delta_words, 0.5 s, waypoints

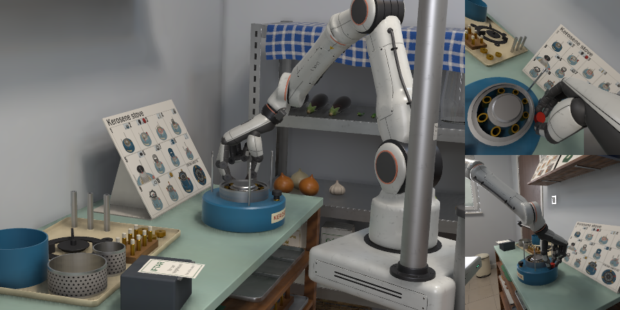R 32 515 2054, -1 100 -2, -98 0 19, 20, tips 18 45 176, 34 86 178, 9 87 178, -14 57 87, -30 57 79. Base. Camera 607, 0 21 98, 100 -2 0

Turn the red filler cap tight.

R down 1 cw 14 close 15t508521494i498492498m500488495r500501494l500502495 B500500500
